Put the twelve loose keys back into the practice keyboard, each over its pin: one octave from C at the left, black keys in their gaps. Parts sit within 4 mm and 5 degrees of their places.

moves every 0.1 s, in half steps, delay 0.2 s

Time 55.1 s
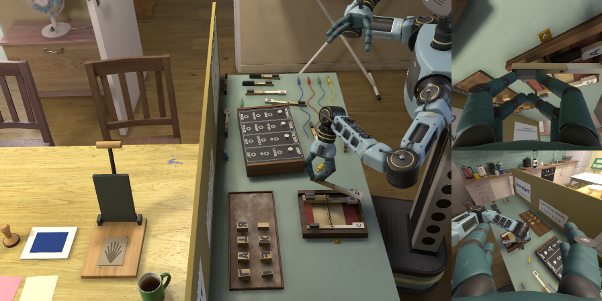C542 R594694598452539421416504554112t519434631i519566631m481566631r481434631e622729692 L566790532481590461588498453026t519520631i519478631m481493627r481508627e618738491

L477504392498440499500
L481508416498454501500
L489512447499470502500
L495510472499482502500
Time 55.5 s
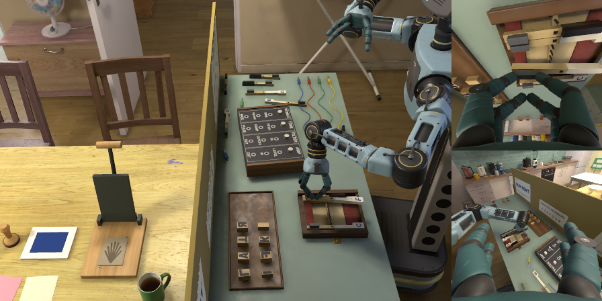C542 R594694598452539421416504554112t519434631i519566631m481566631r481434631e622729692 L562790512497590456599497488026t519520631i519478631m481493627r481508627e621735487

hold
L501502496
hold
hold
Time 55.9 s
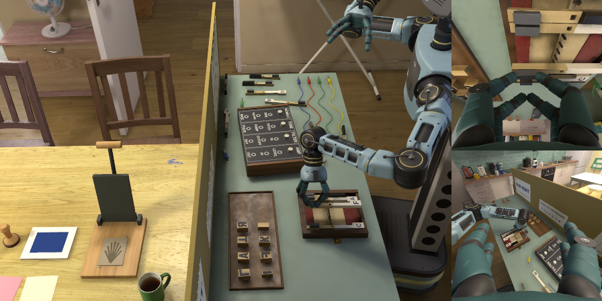C542 R594694598452539421416504554112t519434631i519566631m481566631r481434631e622729692 L560792507501590456600498499026t519520631i519478631m481493627r481508627e622735487

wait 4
L503498503
L505498505
hold
hold
hold
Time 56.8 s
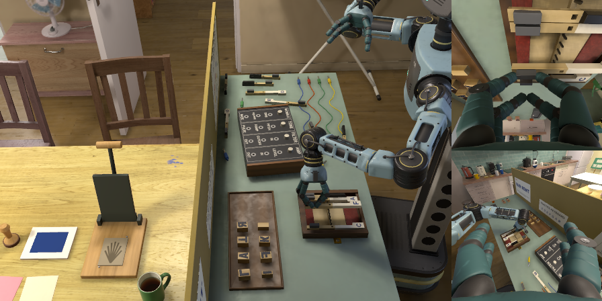C542 R594694598452539421416504554112t519434631i519566631m481566631r481434631e622729692 L560792507501590456600498499026t519520631i519478631m481493627r481508627e622735487

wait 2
L502502501499500498500
L501506502
L499510502
L499512502499502498500
